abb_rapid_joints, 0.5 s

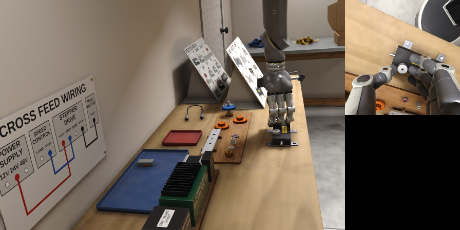R joints -12 49 -37 116 44 40 153, 506 -161 57, 0 0 -100, -68 74 0, 26, tips 0 -24 175, 30 25 178, 0 25 178, -30 25 178. Torso joints 881. Base. Camera -36 990 520, 64 -70 -32, -76 -64 -11
MoveAbsJ [-11.6,49.2,-37.2,115.7,44.0,39.9,153.3], vmax, fine, tool0;
g_MoveTo 26.4;
Set_thumb [0.0,-24.4,174.8];
Set_index [30.3,25.2,177.5];
Set_middle [0.0,25.3,177.7];
Set_ring [-30.3,25.0,177.7];
Set_torso [880.8];
Set_base [0.0,0.0,0.0];

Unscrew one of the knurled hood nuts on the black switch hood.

MoveAbsJ [-7.8,47.2,-32.4,115.8,39.3,36.5,137.0], vmax, fine, tool0;
g_MoveTo 5.8;
Set_thumb [0.0,-13.4,172.1];
Set_index [30.3,18.1,176.7];
Set_middle [0.0,17.3,176.3];
Set_ring [-30.3,17.9,176.8];
Set_base [0.1,0.0,0.0];
